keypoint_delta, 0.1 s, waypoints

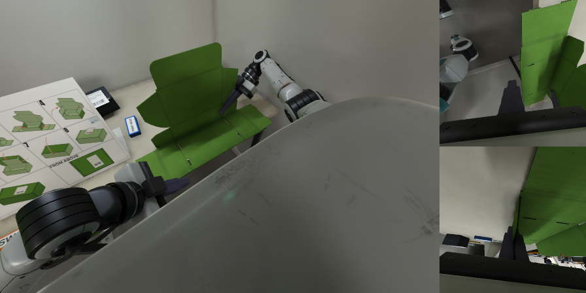R 6 468 502, -65 62 -44, 56 0 -83, 2. L -103 410 144, 34 81 47, -53 -24 81, 0. Base. Head -37 57. Camera 1313, 0 84 55, 100 0 0

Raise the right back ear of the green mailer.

R501504500502502498497502506 L487547492508491509508492510 B500500500
